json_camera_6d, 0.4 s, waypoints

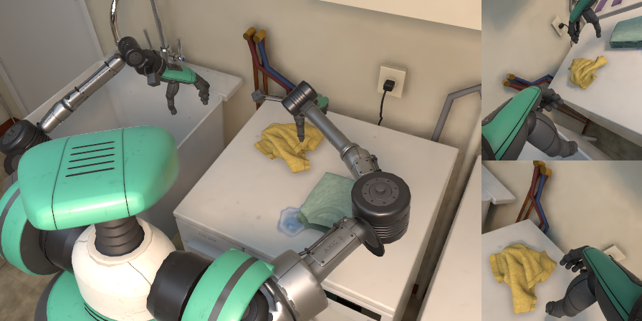R 168 -94 1243, 12 62 77, 30 -77 57, 72, tips 15 3 125, 21 91 126, 4 91 125, -12 91 122, -27 89 109. L -139 -149 1279, 10 70 71, -91 35 -22, 72, tips 15 -3 124, 21 -91 125, 4 -91 125, -12 -92 121, -28 -93 108. Base. Camera 1831, -9 -69 -71
{"right": {"position": [0.168, -0.094, 1.243], "rotation": [-0.945, -0.163, 0.282, 0.302, -0.765, 0.569], "gripper": 0.072, "thumb": [0.015, 0.003, 0.125], "index": [0.021, 0.091, 0.126], "middle": [0.004, 0.091, 0.125], "ring": [-0.012, 0.091, 0.122], "little": [-0.027, 0.089, 0.109]}, "left": {"position": [-0.139, -0.149, 1.279], "rotation": [0.409, 0.623, -0.667, -0.907, 0.355, -0.225], "gripper": 0.072, "thumb": [0.015, -0.003, 0.124], "index": [0.021, -0.091, 0.125], "middle": [0.004, -0.091, 0.125], "ring": [-0.012, -0.092, 0.121], "little": [-0.028, -0.093, 0.108]}, "base": [0.000, 0.000, 0.000]}

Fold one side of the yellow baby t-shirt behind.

{"right": {"position": [0.169, -0.094, 1.243], "rotation": [-0.945, -0.164, 0.282, 0.302, -0.765, 0.568], "gripper": 0.073, "thumb": [0.015, 0.002, 0.124], "index": [0.021, 0.091, 0.126], "middle": [0.004, 0.091, 0.125], "ring": [-0.012, 0.091, 0.122], "little": [-0.028, 0.093, 0.108]}, "left": {"position": [-0.138, -0.149, 1.278], "rotation": [0.409, 0.624, -0.666, -0.907, 0.355, -0.225], "gripper": 0.073, "thumb": [0.015, -0.003, 0.124], "index": [0.021, -0.090, 0.125], "middle": [0.004, -0.091, 0.125], "ring": [-0.012, -0.091, 0.121], "little": [-0.028, -0.094, 0.108]}, "base": [-0.006, -0.012, 0.007]}
